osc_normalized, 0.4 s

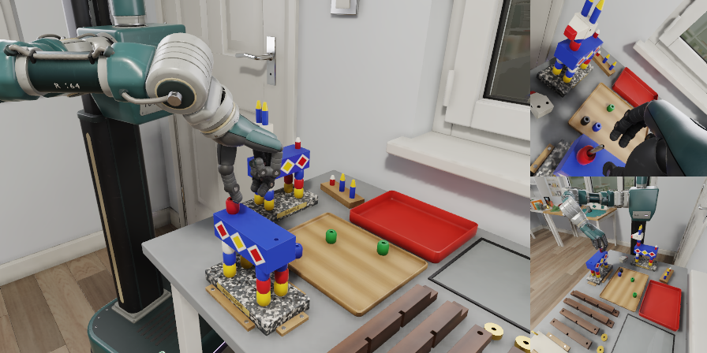R 529 -189 181, 0 1 -100, 22 98 1, 26, tips 15 26 124, 24 68 125, 6 67 125, -10 41 64, -22 40 57. Camera 876 -627 457, -53 74 -41, 82 58 -1

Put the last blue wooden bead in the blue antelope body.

[0.281, 0.256, -0.158, -0.008, -0.002, 0.124, 0.45, 0.000, 0.000, 0.000, 0.000, 0.000, 0.000, 0.000, 0.000, 0.000, 0.000, -0.005, 0.008, -0.001, 0.000, 0.010]
